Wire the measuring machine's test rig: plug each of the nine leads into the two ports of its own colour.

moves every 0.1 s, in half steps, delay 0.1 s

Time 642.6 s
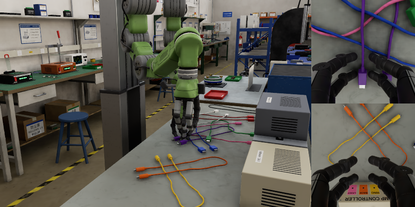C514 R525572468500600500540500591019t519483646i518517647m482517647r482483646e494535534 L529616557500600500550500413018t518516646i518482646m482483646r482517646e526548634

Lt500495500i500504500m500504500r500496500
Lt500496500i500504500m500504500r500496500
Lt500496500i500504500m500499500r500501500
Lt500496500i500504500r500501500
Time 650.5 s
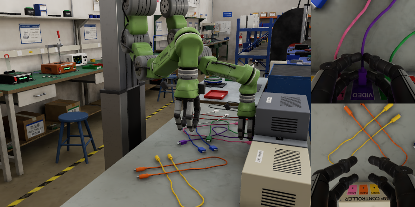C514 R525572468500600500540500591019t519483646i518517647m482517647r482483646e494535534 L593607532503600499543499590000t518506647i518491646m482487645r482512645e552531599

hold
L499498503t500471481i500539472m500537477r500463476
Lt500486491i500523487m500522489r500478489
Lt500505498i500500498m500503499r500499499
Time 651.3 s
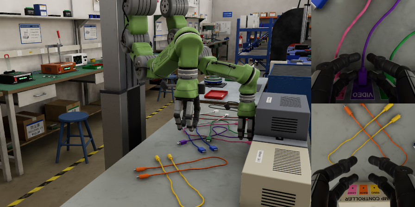C514 R525572468500600500540500591019t519483646i518517647m482517647r482483646e494535534 L593607532504600499543499590014t518516646i518485646m482483646r482516646e552531599

L491452504m500499500
L485428507m500501500r500499500
L481420511i500501500m500501500
L467440519
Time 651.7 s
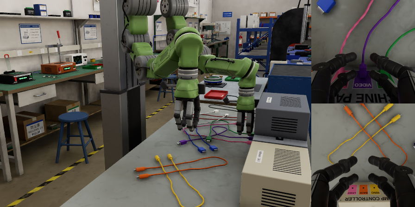C514 R525572468500600500540500591019t519483646i518517647m482517647r482483646e494535534 L592601533504600499543500590022t518519647i518481647m482481647r482519647e550530600

L458472523
L468494517
hold
hold
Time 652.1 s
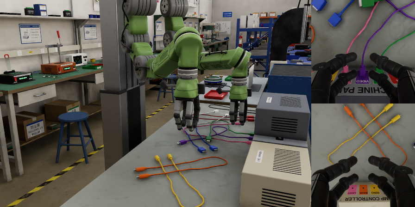C514 R525572468500600500540500591019t519483646i518517647m482517647r482483646e494535534 L585591536504600499543500590022t518519647i518481647m482482647r482519647e546530605

hold
B499500500
B492499500
L498498505 B482499500
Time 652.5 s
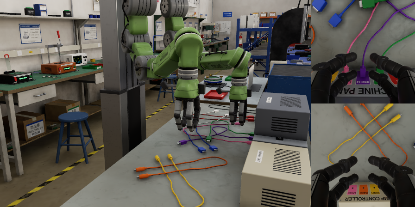C514 R525572468500600500540500591019t519483646i518517647m482517647r482483646e494535534 L585591536503600499543499590022t518519647i518481647m482482647r482519647e546530605

B476498500
R490494507 B482499500
hold
hold
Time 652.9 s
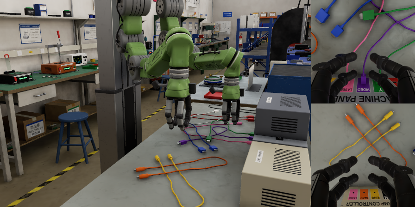C514 R517572471501600500540500591019t519483646i518517647m482517647r482483646e487535537 L577591539504600499543499590022t518519647i518481647m482482647r482519647e538530608

hold
hold
hold
hold
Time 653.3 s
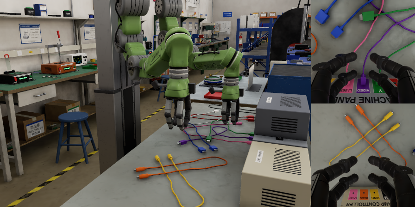C514 R519572471500600500540500592019t519483646i518517647m482517647r482483646e487535537 L579592538503600499543499590022t518519647i518481647m482482647r482519647e539530607

hold
hold
hold
hold
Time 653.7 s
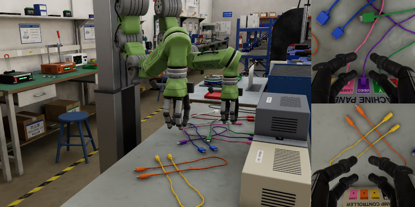C514 R517572471501600500540500591019t519483646i518517647m482517647r482483646e487535537 L577591539504600499543499590022t518519647i518481647m482482647r482519647e539530608

R503500501 L513504525500494500500t500502500i500498500m500498500r500502500
L520506555500488500500
L528508582501482502500
L534508596501478502500
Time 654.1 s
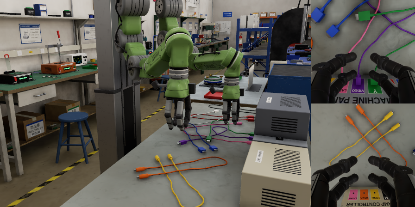C514 R518572471500600500540500592019t519483646i518517647m482517647r482483646e487535537 L580592543503600499539499592024t518520647i518480647m482481647r482520647e538532611

L539510601501478502500
L541512600501476502500
L542512599501476502500
L541512600501476502500
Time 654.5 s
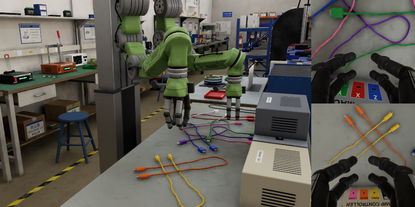C514 R518572471500600500540500591019t519483646i518517647m482517647r482483646e487535537 L588594563502600499524500597025t518521647i518479647m482480647r482520647e537535623

L541512600501478502500
L539512601503478501500
L538512599502476499500
L539510597500476500500
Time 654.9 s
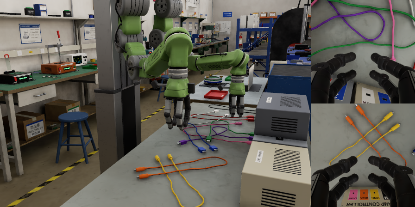C514 R518572471500600500540500591019t519483646i518517647m482517647r482483646e487535537 L596597584500600500508500600025t518521647i518479647m482480647r482520647e535536632

L532510580501482502500
L524506557503488501500
L512504532502492499500
hold
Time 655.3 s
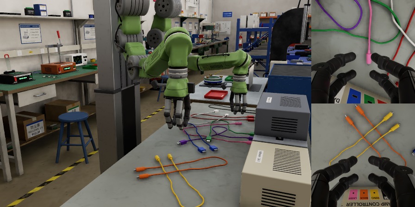C514 R518572471500600500540500591019t519483646i518517647m482517647r482483646e487535537 L602599599499600499495501600025t518521647i518479647m482480647r482520647e535537637

hold
hold
hold
L498526505500500504500
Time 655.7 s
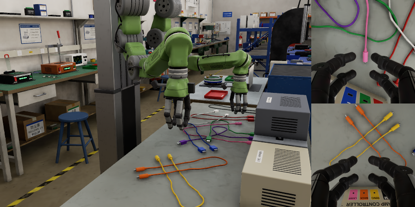C514 R518572471500600500540500591019t519483646i518517647m482517647r482483646e487535537 L603599601500600500493500600025t518521647i518479647m482480647r482520647e535537637

L495554509500498509500
L496564511500498509500
L497558508
L494548505499500503500
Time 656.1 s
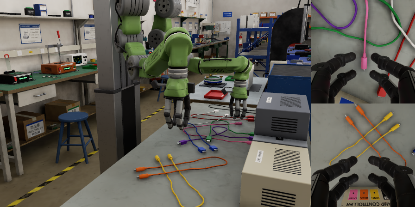C514 R518572471500600500540500591019t519483646i518517647m482517647r482483646e487535537 L603608602495600500492500600025t518521647i518479647m482480647r482520647e537539636

L487538501
L483526501
L478516501
L481512502
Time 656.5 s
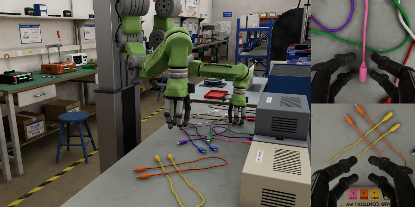C514 R518572471500600500540500592019t519483646i518517647m482517647r482483646e487535537 L601615603494600500492500600025t518521647i518479647m482480646r482520646e536541637

hold
Lm500498501r500502501
Lt501500500
Lm500497501r500503501
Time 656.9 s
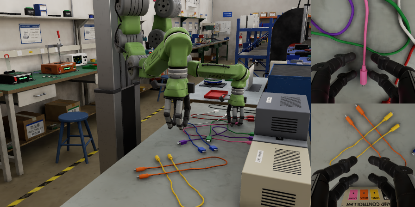C514 R518572471500600500540500591019t519483646i518517647m482517647r482483646e487535537 L600616602495600500492500600025t518520647i518479647m482481646r482519646e535541637

hold
L493510503m500497502r500503502
Lt500496500i500504500m500501501r500499501
Lt500495500i500505500m500503501r500497501
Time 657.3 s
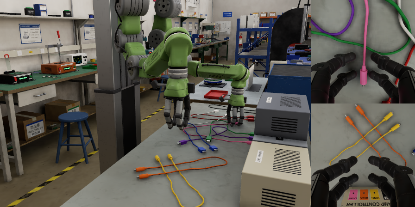C514 R518572471500600500540500591019t519483646i518517647m482517647r482483646e487535537 L600616602495600500492500600025t519520646i518479647m482481646r482519646e535541637

Li500505500m500503501
Lt500495500i500505500m500504501r500496501
L493512503t500495500i500505500m500504500r500496500
Lt500495500i500505500m500505500r500496500
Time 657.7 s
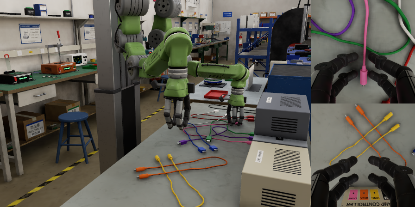C514 R518572471500600500540500591019t519483646i518517647m482517647r482483646e487535537 L600616602495600499492500600016t519516646i518484647m482483646r482518646e535541637

Lt500495500i500506500m500505500r500496500
Lt500495500i500506500r500496501
Lt500495500i500506500m500504501
Lt500495500i500506500m500499501r500496501
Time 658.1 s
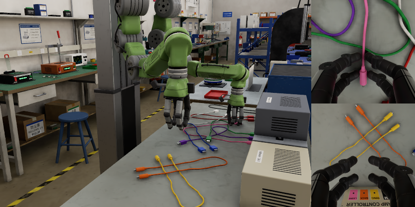C514 R518572471500600500540500591019t519483646i518517647m482517647r482483646e487535537 L600616602495600499492500600002t519509647i518490647m482487646r482515646e535541637

Lt500494499i500507499m500499500r500501500
Lt500493499i500508499
Lt500495498i500508497m500505499r500495499
Lt500482490i500525486m500522490r500478490
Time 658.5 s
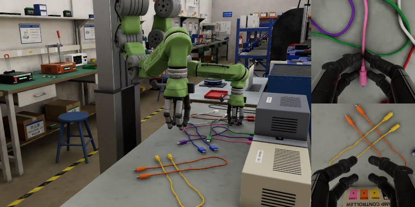C514 R518572471500600500540500591019t519483646i518517647m482517647r482483646e487535537 L600616602495600499492500600000t519508648i518492648m482486646r482515646e535541637

Lt500471481i500539472m500537478r500463478
Lt500466477i500546464m500542471r500457471
hold
Lt500470479i500541467r500459472
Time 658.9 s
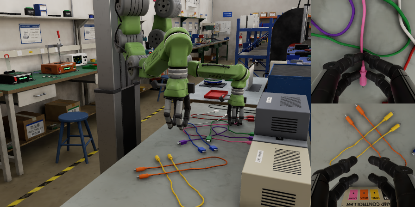C514 R518572471500600500540500591019t519483646i518517647m482517647r482483646e487535537 L599616602495600499492500600000t519504646i518496646m482490645r482512645e535541637

L494504505
L494488505500500500500e493504503
L495468502501500497500e487500506
L498446501501500493500e485494507
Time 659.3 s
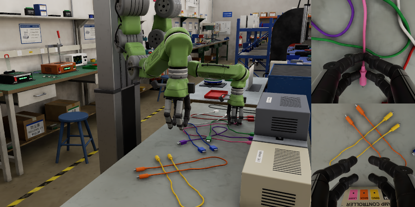C514 R518572471500600500540500592019t519483646i518517647m482517647r482483646e487535537 L599615603494600500492500600000t519505646i518496646m482490645r482512645e534542637

L498440501501500493500
L496448502500500496500
L498464501501500497500
L501482502
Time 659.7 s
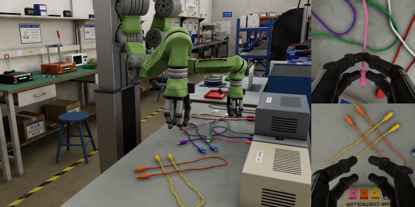C514 R518572471500600500540500591019t519483646i518517647m482517647r482483646e487535537 L599604603499600500492500600000t519505646i518496646m482490645r482512645e531540639

L501494502500500500500
L499500503
hold
hold
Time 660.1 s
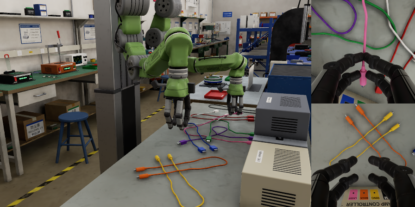C514 R518572471500600500540500591019t519483646i518517647m482517647r482483646e487535537 L599602602500600500492500600000t519505646i518496646m482490645r482512645e531539639

hold
hold
L496500502
hold
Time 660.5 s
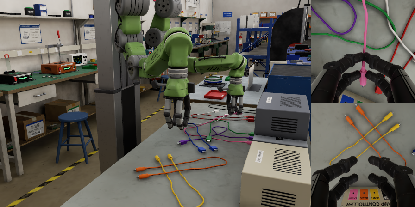C514 R518572471500600500540500591019t519483646i518517647m482517647r482483646e487535537 L599602603500600500492500600000t519505646i518496646m482490645r482512645e531539639

hold
hold
L503500481500510500500
L503500459500522500500
L505502438500532500500
